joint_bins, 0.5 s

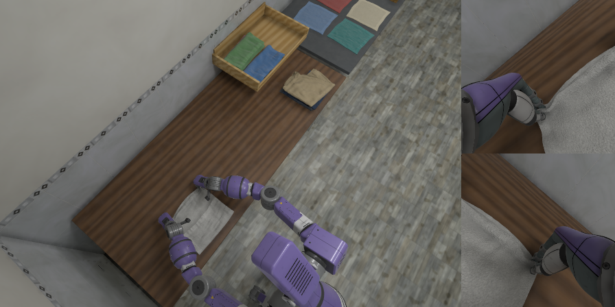R joints 97 18 -80 44 59 -45 26, 721 -144 18, -2 -1 -100, 99 11 -2, 1, tips 15 36 126, 23 51 126, 2 52 127, -13 47 122. L joints 96 13 -77 39 55 -46 28, 725 113 18, -2 0 -100, -99 10 2, 0, tips 15 -37 125, 23 -51 126, 5 -51 126, -12 -47 122. Torso joints 417. Base. Camera 312 146 1583, 24 -33 -91, -79 -61 2

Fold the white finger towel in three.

130 135 128 143 122 124 137 0 128 128 128 128 128 128 128 128 128 128 128 128 129 137 127 147 121 123 140 0 128 128 128 129 129 128 128 128 128 128 128 128 128 128 128 128
